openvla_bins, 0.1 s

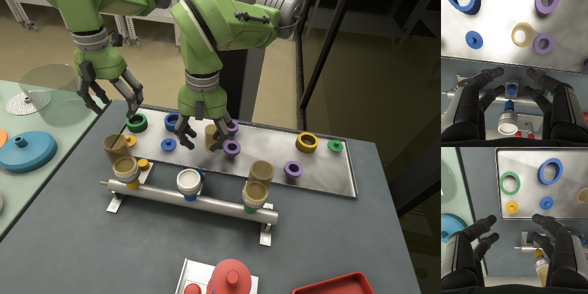R -245 -97 558, -4 65 76, 99 15 -7, 60, tips 19 -38 147, 18 38 147, -18 38 147, -18 -38 147. L -39 -16 539, -4 66 75, 99 10 -3, 37, tips 19 27 146, 18 -26 147, -18 -25 146, -18 25 146. Base. Camera 518, 4 -65 -76

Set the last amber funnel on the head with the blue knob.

128 128 128 128 128 128 120 128 128 128 128 128 128 128 128 128 128 128 128 132 119 138 128 131 131 84 128 128 128 128 128 128 128 128 128 128 128 128 128 128 128
